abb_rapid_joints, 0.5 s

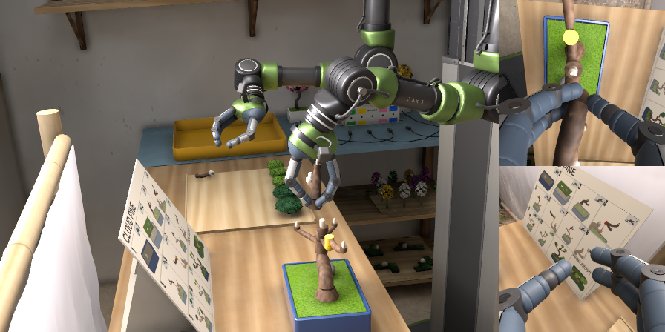R joints 23 -6 100 62 -97 10, 538 -205 282, 79 41 -45, 54 -82 20, 19, tips 0 -19 145, 12 17 147, -12 17 147. L joints -2 0 110 13 -71 161, 520 183 264, 1 0 -100, 93 -36 1, 8, tips 0 13 144, 12 -8 145, -12 -17 146. Torso joints 783. Base. Camera 1070 1118 734, -38 -86 -34, -90 43 -6
T_ROB_R: MoveAbsJ [22.9,-5.8,100.3,62.2,-97.0,10.3], vmax, fine, tool0;
T_ROB_R: g_MoveTo 18.6;
T_ROB_R: Set_thumb [0.0,-18.6,145.2];
T_ROB_R: Set_index [11.5,17.0,146.5];
T_ROB_R: Set_middle [-11.5,17.2,146.5];
T_ROB_L: MoveAbsJ [-1.9,-0.4,109.8,12.9,-71.0,160.5], vmax, fine, tool0;
T_ROB_L: g_MoveTo 8.2;
T_ROB_L: Set_thumb [0.0,12.5,143.9];
T_ROB_L: Set_index [11.5,-8.1,144.6];
T_ROB_L: Set_middle [-11.5,-17.4,146.3];
Set_torso [783.3];
Set_base [0.0,0.0,0.0];

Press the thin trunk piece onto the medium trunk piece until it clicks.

T_ROB_R: MoveAbsJ [22.9,-5.7,100.1,62.2,-97.0,10.3], vmax, fine, tool0;
T_ROB_R: g_MoveTo 19.0;
T_ROB_R: Set_thumb [0.0,-18.9,145.8];
T_ROB_R: Set_index [11.5,16.5,146.9];
T_ROB_R: Set_middle [-11.5,17.3,146.7];
T_ROB_L: MoveAbsJ [-0.5,1.1,108.1,11.0,-72.9,164.8], vmax, fine, tool0;
T_ROB_L: g_MoveTo 0.0;
T_ROB_L: Set_thumb [0.0,-9.8,132.9];
T_ROB_L: Set_index [11.5,3.9,139.6];
T_ROB_L: Set_middle [-11.5,11.9,130.7];
Set_base [-0.1,0.0,0.0];
